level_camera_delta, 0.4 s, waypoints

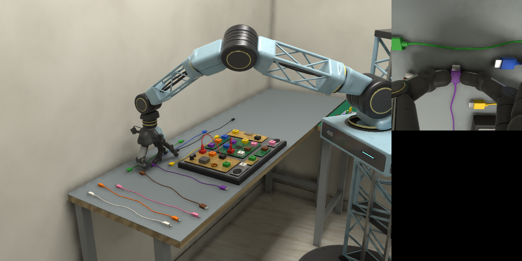R -201 735 1525, -1 100 1, 59 0 81, 12, tips 0 -21 158, 30 120 161, 0 15 160, -30 123 158. Base. Camera 739, -1 36 93, 100 3 0

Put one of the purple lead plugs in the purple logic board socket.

R501496500500500500488t500504498i500506494m500494498r500503498 B500500500
